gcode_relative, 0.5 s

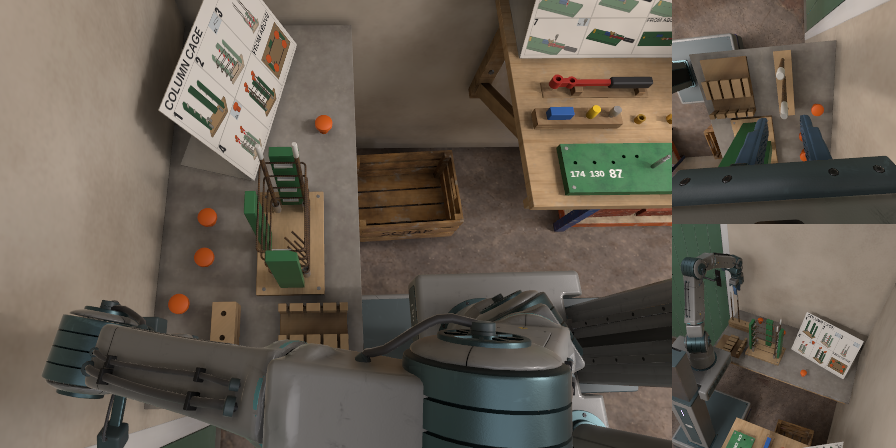R 551 7 360, 0 0 -100, 100 -1 0, 36. Base. Camera 330 33 1028, -2 -31 -95, -100 3 2

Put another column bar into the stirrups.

G91 G1 X0.2 Y0.5 Z-55.5
